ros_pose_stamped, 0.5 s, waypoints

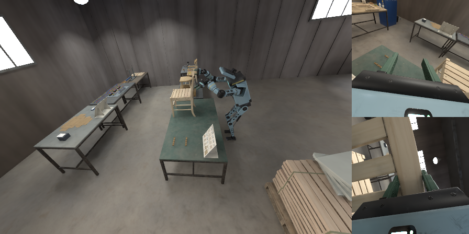R 738 -172 1394, 91 39 14, -15 -1 99, 56. L 699 304 1283, 84 42 -35, 44 -90 0, 63. Base. Camera 641 2235 2104, 18 -80 -57, -98 -14 -12
right_pose: {position: {x: 0.7383, y: -0.1716, z: 1.3943}, orientation: {x: 0.348, y: 0.556, z: 0.620, w: 0.430}}
right_gripper: {position: 0.0564}
left_pose: {position: {x: 0.6988, y: 0.3043, z: 1.2829}, orientation: {x: -0.799, y: -0.187, z: -0.556, w: 0.130}}
left_gripper: {position: 0.0631}
base: {forward: 0.0000, left: 0.0000, turn_left: 0.000}

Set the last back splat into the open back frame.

right_pose: {position: {x: 0.7379, y: -0.1708, z: 1.3903}, orientation: {x: 0.349, y: 0.559, z: 0.618, w: 0.429}}
right_gripper: {position: 0.0744}
left_pose: {position: {x: 0.6988, y: 0.3047, z: 1.2830}, orientation: {x: -0.799, y: -0.187, z: -0.556, w: 0.130}}
base: {forward: -0.0001, left: 0.0000, turn_left: 0.000}
